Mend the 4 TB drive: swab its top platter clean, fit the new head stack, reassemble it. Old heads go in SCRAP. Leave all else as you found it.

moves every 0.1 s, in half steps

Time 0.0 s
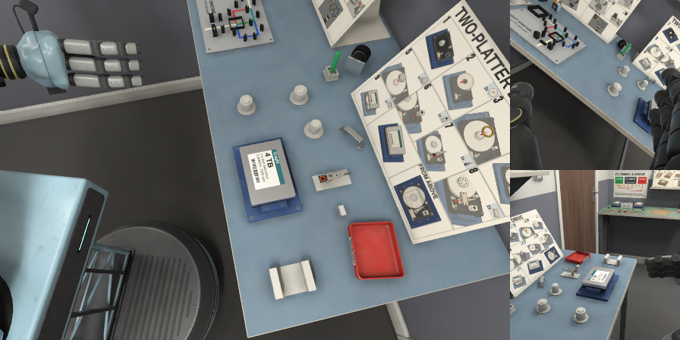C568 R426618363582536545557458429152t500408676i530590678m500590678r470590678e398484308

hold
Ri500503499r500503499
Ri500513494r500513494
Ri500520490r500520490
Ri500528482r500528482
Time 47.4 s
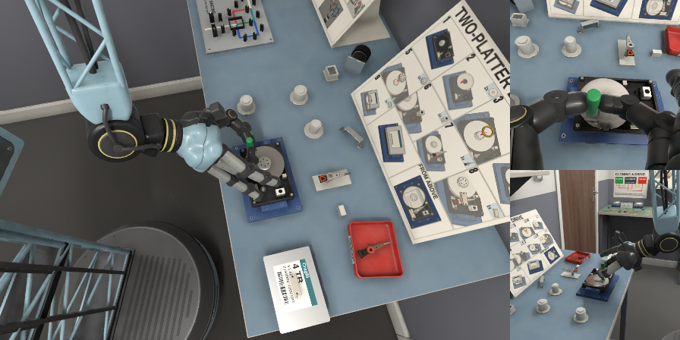C568 R497639318580557518522500402007t500482657i530595676m500512659r470603673e444490340

R513462513
R532470539e491458485
R553484563e493470489
R564494579e499482490
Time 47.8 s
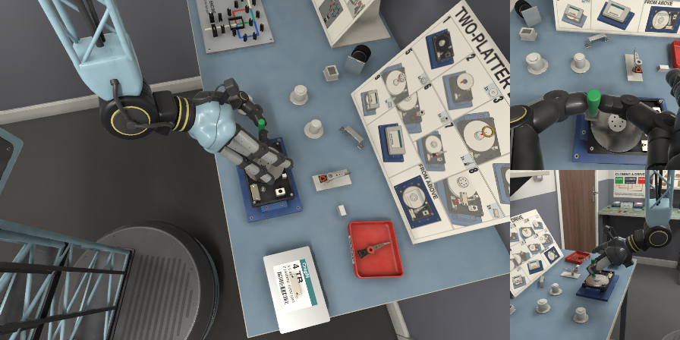C568 R505634328580557518522500402007t500482657i530595676m500512659r470603673e443482337

R569498583e501490494
R567498581e502496497
R566498583e503502499
R566498583e502504501
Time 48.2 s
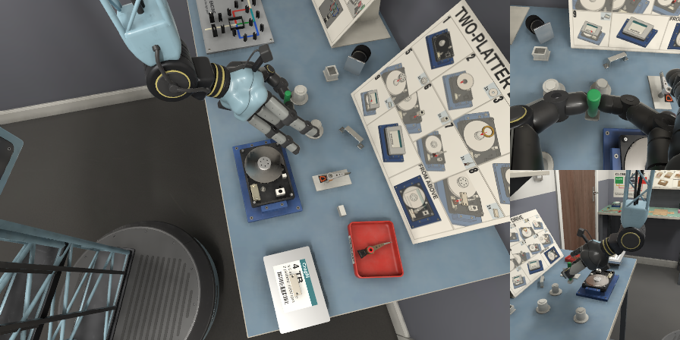C568 R519634346580557517521500402007t500482657i530595676m500512659r470603673e443481336

R567500581t500514493e505512503
R567498581e507516504
R569498583e505520508
R566498583e504526509
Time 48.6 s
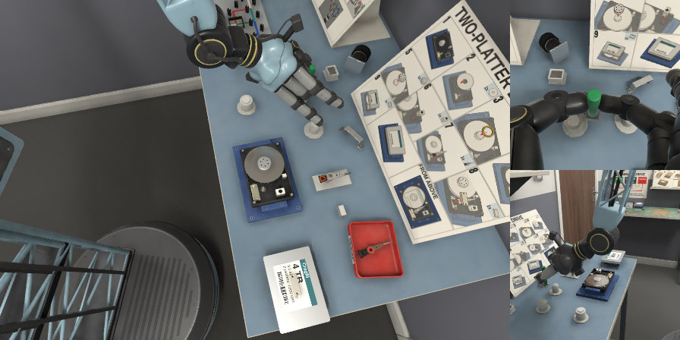C568 R534634364580557517521500402007t500482657i530595676m500512659r470603673e444484337

R566500583e504532512
R567498581e503536514
R567500581e505540515
R563510577e507552516
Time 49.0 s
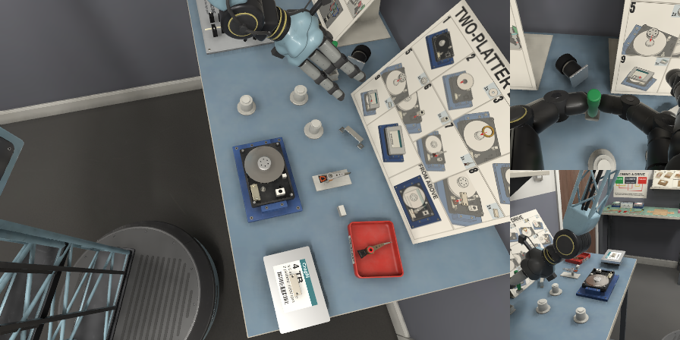C568 R548634381580558517521500402007t500482657i530595676m500512659r470603673e445492340

R552524568e508560517
R533536542e510558514
R515540518e512546507
R503536502e509536505
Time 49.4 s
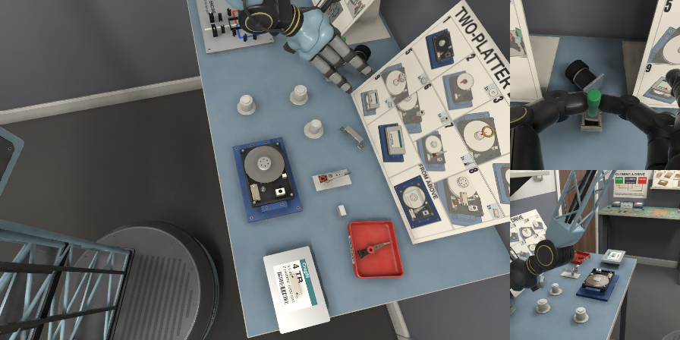C568 R554641389580558517521500402007t500482657i530595676m500512659r470603673e446503343

R498526499
R498512499
R498506499
hold
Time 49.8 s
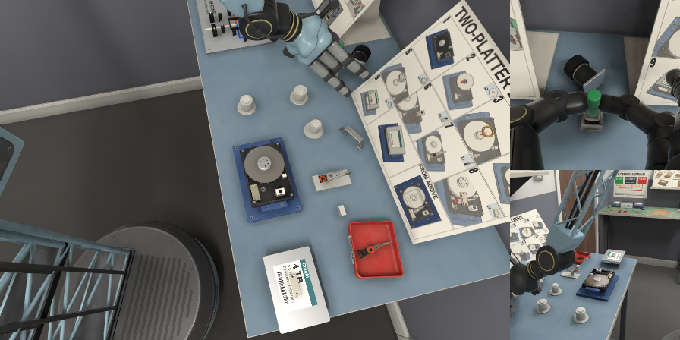C568 R554644389580557517521500402007t500482657i530595676m500512659r470603673e447507344

hold
hold
R501502498500498500500
R501508498
R501512498
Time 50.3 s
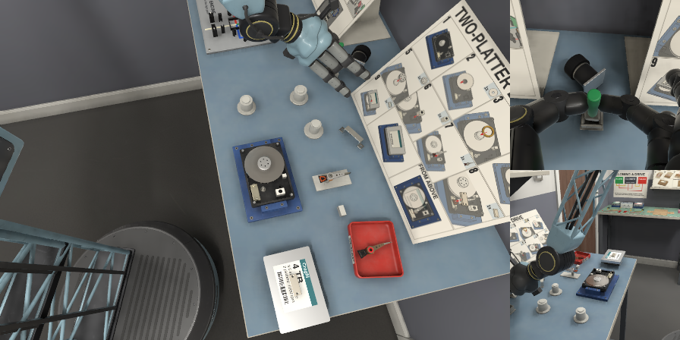C568 R554645389580557518522500402007t500482657i530595676m500512659r470603673e447507344

R501512498
R501510498
R501510498
R500510500
